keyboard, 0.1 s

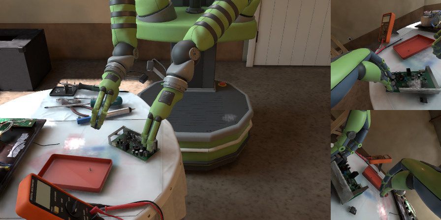R -202 539 812, -38 78 -49, 0 -53 -85, 0, tips 15 33 146, 23 43 143, 6 44 144. L -47 563 761, -24 97 -2, 26 8 96, 24, tips 15 -20 147, 24 -56 146, 6 -61 143. Camera 604, -1 52 85, 100 2 0

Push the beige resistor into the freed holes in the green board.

R> d2 i2 l2 L> x15
